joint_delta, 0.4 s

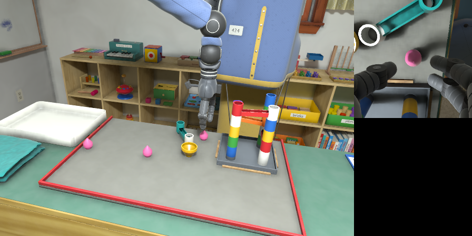R joints 111 22 -119 136 -62 -1 9, 495 -52 94, 0 0 -100, -99 -17 -1, 48, tips 0 -36 176, 15 35 178, -15 34 178. Torso joints 632. Base. Camera 1354 229 548, -81 -38 -44, -44 90 3

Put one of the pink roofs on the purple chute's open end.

R476496489491502475493492t500504500i500496500m500496500 B500500500
